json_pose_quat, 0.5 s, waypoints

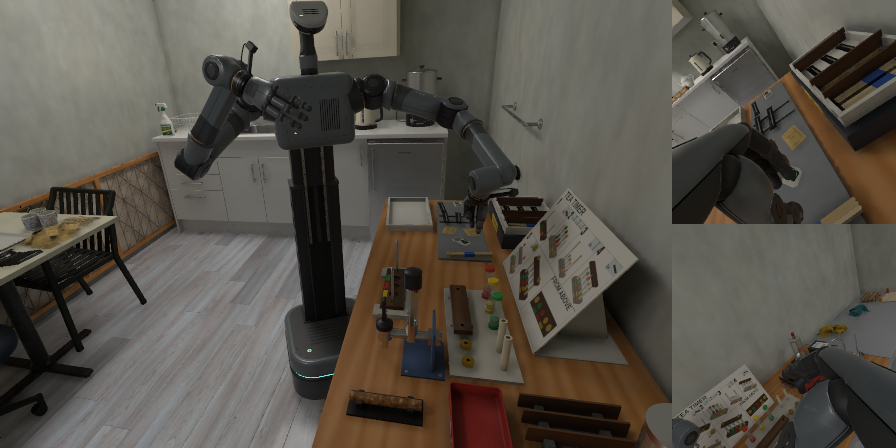R 519 -100 545, -7 83 -55, 100 6 -3, 96, tips 17 -13 122, 29 106 123, 6 107 125, -18 107 121. L 456 459 111, 0 1 -100, 94 -34 0, 25, tips 17 -26 124, 25 -67 125, 6 -68 124, -13 -40 66. Base. Camera 1488 -210 662, -90 17 -41, 21 98 -6
{"right": {"position": [0.519, -0.100, 0.545], "rotation": [0.353, -0.608, -0.637, -0.316], "gripper": 0.096, "thumb": [0.017, -0.013, 0.122], "index": [0.029, 0.106, 0.123], "middle": [0.006, 0.107, 0.125], "ring": [-0.018, 0.107, 0.121]}, "left": {"position": [0.456, 0.459, 0.111], "rotation": [0.003, -0.817, -0.576, -0.005], "gripper": 0.025, "thumb": [0.017, -0.026, 0.124], "index": [0.025, -0.067, 0.125], "middle": [0.006, -0.068, 0.124], "ring": [-0.013, -0.040, 0.066]}, "base": [0.000, 0.000, 0.000]}

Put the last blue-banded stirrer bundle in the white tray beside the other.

{"right": {"position": [0.513, -0.101, 0.548], "rotation": [0.351, -0.608, -0.637, -0.317]}, "left": {"position": [0.461, 0.437, 0.080], "rotation": [-0.001, -0.815, -0.580, -0.004]}}
